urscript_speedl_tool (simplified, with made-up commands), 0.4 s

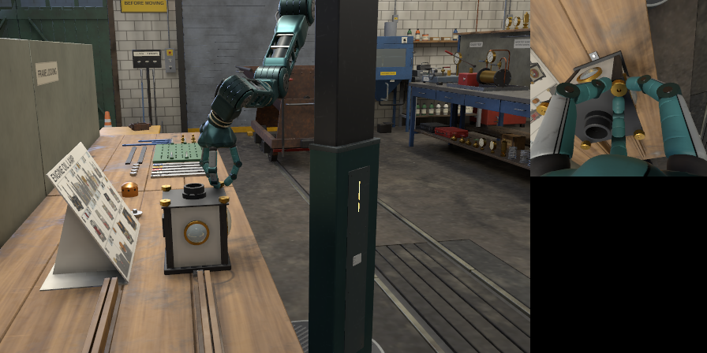R -123 330 1333, 1 100 0, 76 0 -65, 24, tips 0 -20 152, 18 10 152, -17 10 151. Base. Camera 517, 0 23 97, 100 1 0

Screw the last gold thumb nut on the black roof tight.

speedl(in_tool([0.003, -0.001, -0.002, 0.00, 0.02, -2.20]), a=5)
rq_move(210)
set_thumb([0.000, -0.004, 0.000])
set_index([0.003, 0.000, -0.001])
set_middle([0.000, 0.000, 0.000])
set_base([0.000, 0.000, 0.000])
